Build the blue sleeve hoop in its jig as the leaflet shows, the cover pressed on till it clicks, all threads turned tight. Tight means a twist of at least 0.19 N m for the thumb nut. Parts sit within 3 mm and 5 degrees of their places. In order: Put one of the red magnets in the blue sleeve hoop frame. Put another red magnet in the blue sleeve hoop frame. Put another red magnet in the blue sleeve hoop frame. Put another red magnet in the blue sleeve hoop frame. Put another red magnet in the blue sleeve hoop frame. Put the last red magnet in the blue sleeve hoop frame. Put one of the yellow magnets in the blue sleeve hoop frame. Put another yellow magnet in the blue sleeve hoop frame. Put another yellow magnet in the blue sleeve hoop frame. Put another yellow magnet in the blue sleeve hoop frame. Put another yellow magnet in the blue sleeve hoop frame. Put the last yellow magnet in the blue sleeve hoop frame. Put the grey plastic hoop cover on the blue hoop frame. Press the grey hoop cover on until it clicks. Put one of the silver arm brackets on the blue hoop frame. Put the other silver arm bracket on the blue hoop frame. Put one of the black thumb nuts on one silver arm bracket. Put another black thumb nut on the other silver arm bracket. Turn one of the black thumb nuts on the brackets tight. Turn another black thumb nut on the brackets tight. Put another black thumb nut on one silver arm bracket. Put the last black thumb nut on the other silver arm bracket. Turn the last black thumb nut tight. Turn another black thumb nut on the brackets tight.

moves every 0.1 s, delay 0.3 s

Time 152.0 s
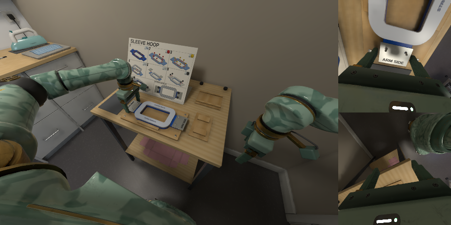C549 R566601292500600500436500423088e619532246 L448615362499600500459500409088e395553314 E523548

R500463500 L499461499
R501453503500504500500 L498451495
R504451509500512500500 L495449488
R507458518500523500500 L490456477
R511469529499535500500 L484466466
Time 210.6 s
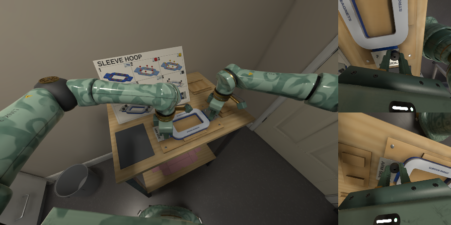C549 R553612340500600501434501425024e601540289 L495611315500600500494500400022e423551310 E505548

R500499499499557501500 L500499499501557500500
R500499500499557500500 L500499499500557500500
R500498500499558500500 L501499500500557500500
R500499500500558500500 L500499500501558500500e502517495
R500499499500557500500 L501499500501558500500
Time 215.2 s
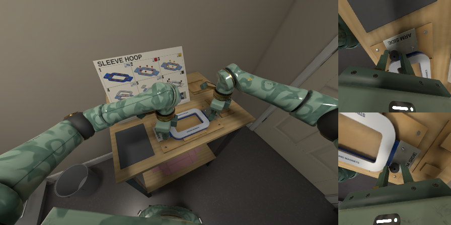C549 R553612340500600500549500587033e602554287 L494611315500600500517500599033e427577302 E505548

R500478499 L500482499500459500500
R500486499 L499494499499453500500e496480505
L499499500499451500500e496486503
R500498500 L500500499500450500500
L500499499500450500500
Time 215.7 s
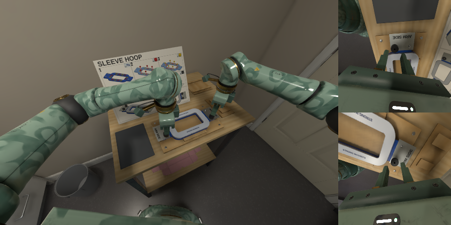C549 R553602340500600500549500587033e602549287 L495600315500600501479499598033e426562308 E505548

L500499500500450499500
L500499500500450499500
L499500499500450500500e499486502
R500499499 L500500499500450500500
L500500499500450500500
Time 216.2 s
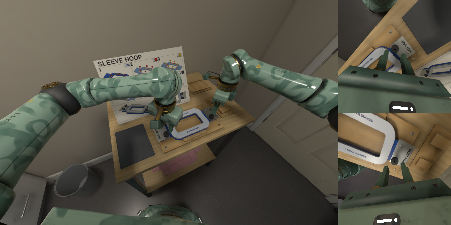C549 R553600340500600500549500587033e602548288 L495600315500600500410500543033e424554310 E505548

L500499500500450500500
L500499500500450500500
L500499500500450500500
L500499499500450500500e501487501
L500499499500450499500
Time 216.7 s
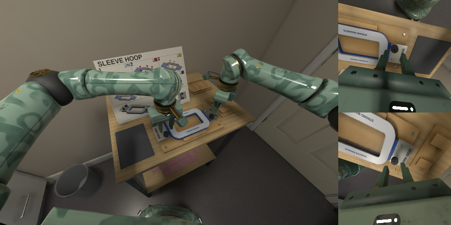C549 R553600340500600500549500587033e602548288 L495600315500600500411500454033e423545311 E505548

L499500499500450499500
L499499500500451500500
L500499499499450500500
L500499499500450500500
L500500500500451500500
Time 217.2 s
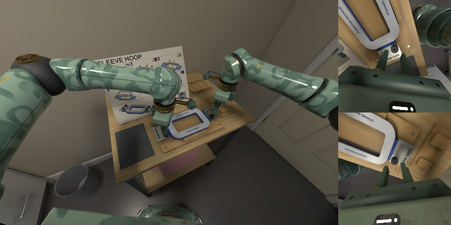C549 R553600340500600500549500587033e602547287 L495600315500600501484501401033e423537311 E505548

L500500499500455500500
L500499499500461499500
L500499499500471499500
L499499500500482500500
L499500500500492500500
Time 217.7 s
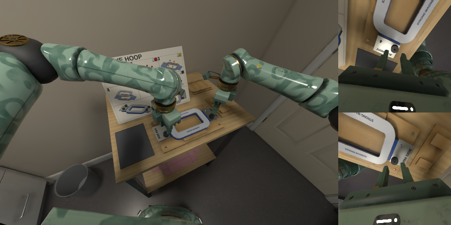C549 R553600340500600500549500587033e602547287 L495600315500600500560500420033e425528310 E505548

L500500499500498500500
hold
hold
L500499500 B500500499
B498503494
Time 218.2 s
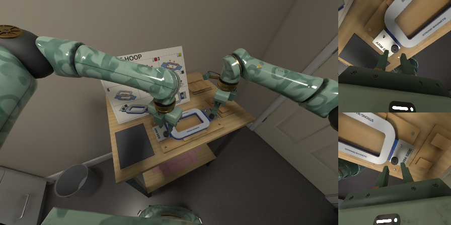C549 R553600340500600500549500587033e602547287 L495600315500600500586500449033e426525310 E505548

B494507484
B490512472
L499499498 B486516461
B483520451
B480525442
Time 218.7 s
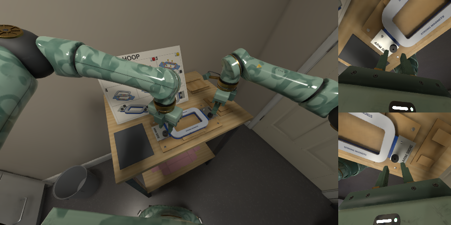C549 R553600340500600500549500587033e602547289 L495600315500600500586500448033e425525309 E505548

B478528435
B476531429
B475533425
B474534421
B473535419
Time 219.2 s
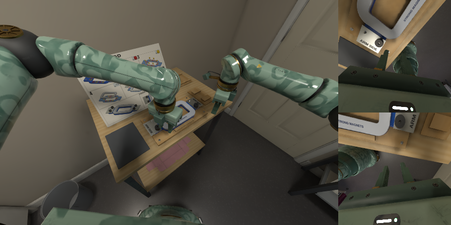C549 R553600340500600500549500587033e602547291 L495600315500600500586500448033e425525309 E505548

B473535419
B474534421
B475533424
B476530430
B478528436
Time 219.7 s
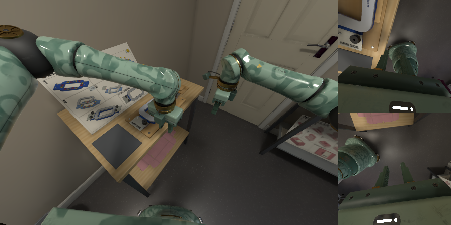C549 R553600340500600500549500587033e602547292 L495600315500600500586500448033e424525309 E505548

B481524444
B484520453
B487515463
B490511473
B494507484
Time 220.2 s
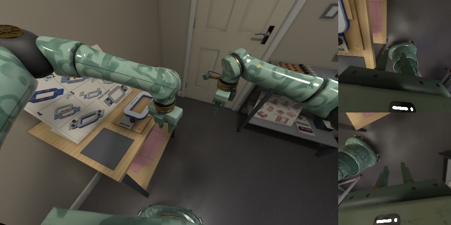C549 R553600340500600500549500587033e602548290 L495600315500600500586500448033e425525310 E505548

hold
hold
hold
hold
hold
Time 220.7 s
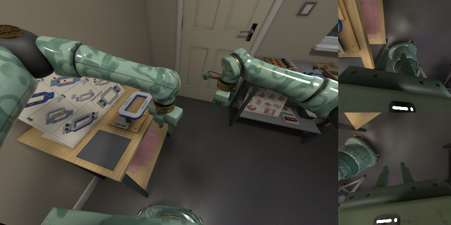C549 R553600340500600500549500587033e603547287 L495600315500600500586500448033e426525310 E505548

hold
hold
E505500
E526500
E558500
E588500
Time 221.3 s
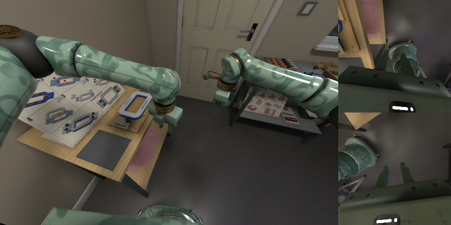C549 R553600340500600500549500587033e602547287 L495600315500600500586500448033e426525310 E505548

E603500
E596500
E569500
hold
hold
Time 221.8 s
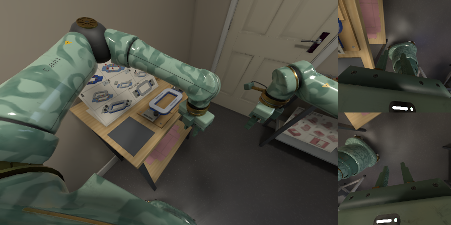C549 R588600314500600500577500564033e616547247 L525600311500600500562500422033e458525330 E526548

hold
hold
hold
hold
L491499501499494501523
L480499503498487503500
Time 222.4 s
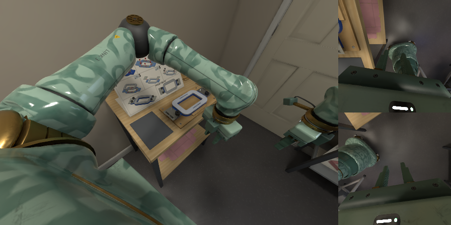C549 R602600296500600500587500549033e617547226 L539600305500600500547500412033e477525336 E536548

L465498507497477505500
L453497509495469506500
L446497510493464507500
L443497510491462506500
L444497510490461505500
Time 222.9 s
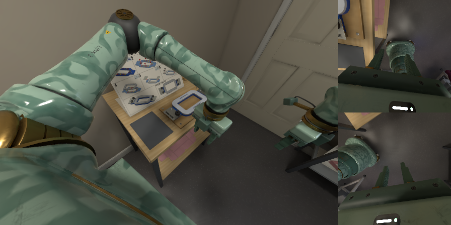C549 R602600296500600500587500549033e617547226 L528599307496600496567500426056e471522338 E536548

L445497509490462504500
L446497509490462503500
L447496509489462501500e417522481
L448496510489462499500e413533470
L448497511490462498500e417539457
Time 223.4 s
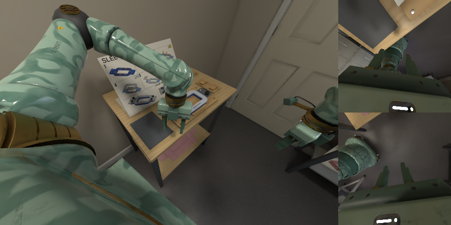C549 R602600296500600500587500549033e617547225 L499598312497597476599499486056e438521340 E536548

L448497512491462497500
L449497513491462496500
L449497514491462495500
L449497515492462494500
L449497516494462492500
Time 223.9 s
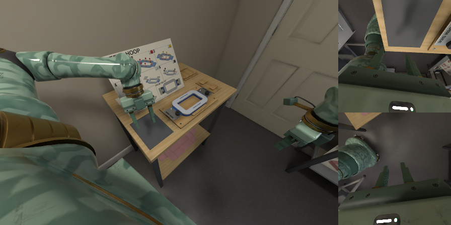C549 R602600296500600500587500549033e617547225 L472596318524590465585499553056e394538321 E536548

L448496517495462492500
L447496518496462491500e490518431
L447496519498462491500e497517436
L447497519499462490500e500507441
L446497519500462490500e502498449
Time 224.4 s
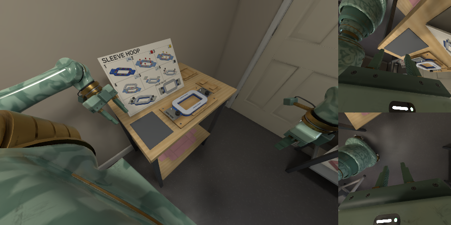C549 R602600296500600500587500549033e617547226 L446594326556581482531500595056e374557281 E536548

L451497518502466492500e504497459
L458497516503471494500e505498469
L462497515503474493500e499471474
L457498519504471492500e494435481
L451499527505468494500e495432493
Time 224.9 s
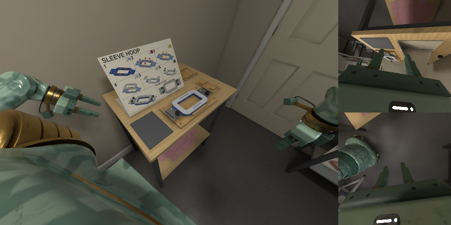C549 R602600296500600500587500549033e617548226 L419593336568569524466500594056e374560252 E536548

L460503539504473496500e495466514
L479507550503484498500
L495510556502493499500
L503511556e496514551
L506511556e500518553
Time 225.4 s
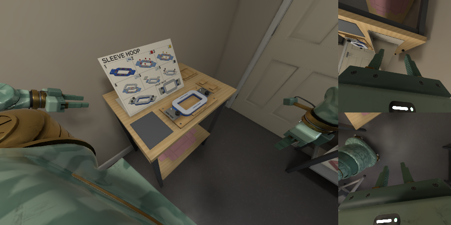C549 R602600296500600500587500549033e617548226 L398593351555560559426501568056e372539248 E536548

L507510555e504516553
L506509547e506511545
L505507537e507512535
L504504522e505508521
L502504511e503505510
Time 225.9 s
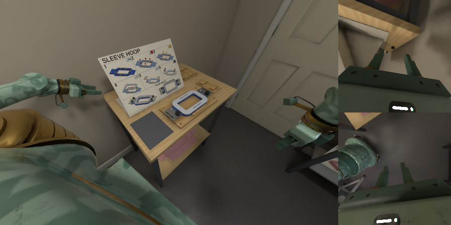C549 R602600296500600500587500549033e617547226 L399599379553559561424501565056e371546274 E536548

Le501501503
hold
hold
hold
hold
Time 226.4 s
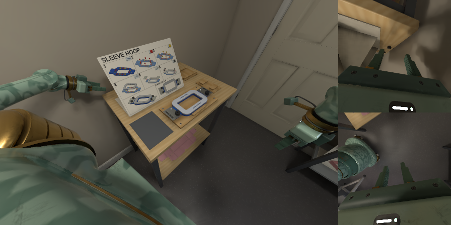C549 R602599296500600500587500549033e617547225 L400600387553559562424500565056e373550284 E536548

hold
L506500504500500500494
L513500511500499500500
L523499520
L531499527500498501500
L537499532500497500500
L539499534500497500500
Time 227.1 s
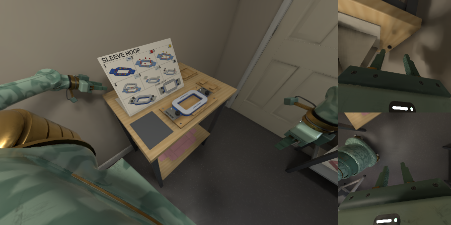C549 R602599296500600500587500549033e617547226 L403601390552559562424500564050e374549286 E536548

L539499534
L538501533501498500500
L535507531501497500500
L530514527
L520521518
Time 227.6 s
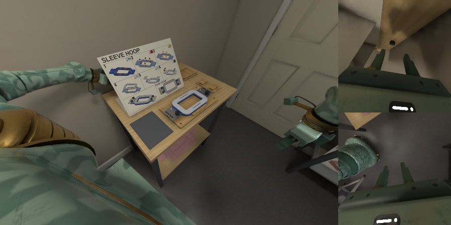C549 R602599296500600500587500549033e617547225 L421601406550559563421500562050e381544305 E536548

L509524509500499500500
L502520502
L500511500
L499504499
hold
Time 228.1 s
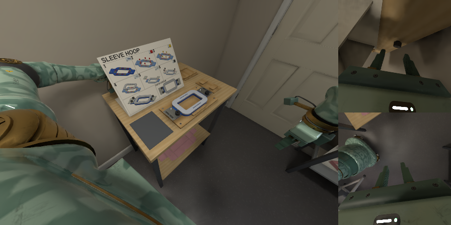C549 R602599296500600500587500549033e617547225 L435609418548559565420500560050e393543320 E536548

L500500499
hold
hold
L502501503
L504503506
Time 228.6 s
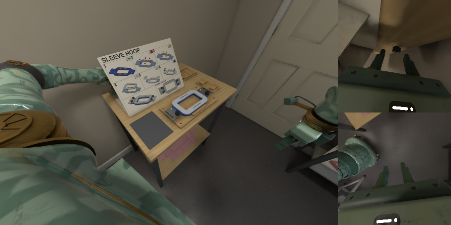C549 R602599296500600500587500549033e617547225 L435612418548559565420500559050e394545321 E536548

L508507510
L509509512
L507508509
L504504505
L502501502
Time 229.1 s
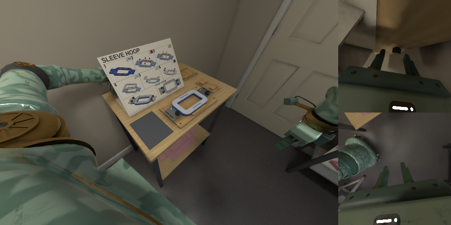C549 R602599296500600500587500549033e617547225 L437613421548559565420500559050e397547323 E536548

L501500501
hold
hold
L500500499500500500464
hold
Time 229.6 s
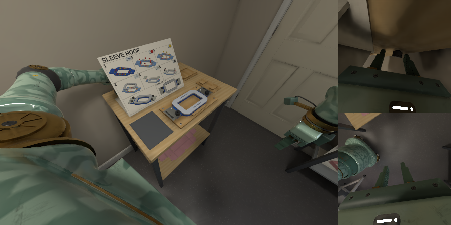C549 R602599296500600500587500549033e617547225 L439616424548559565420500559050e400550325 E536548

hold
hold
hold
hold
L497492498
